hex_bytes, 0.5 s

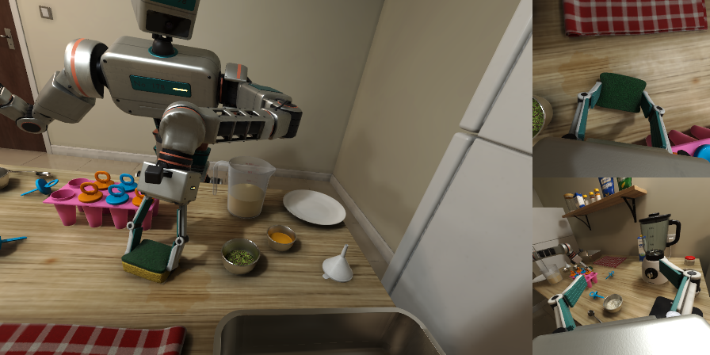R -838 116 633, 61 7 -79, -79 -3 -61, 144. L -171 378 371, -11 91 -40, -97 0 25, 79. Camera 404, 7 43 90, 99 -15 0

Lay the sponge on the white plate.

8007FF8028018008000008EC73E53E8517F974C773
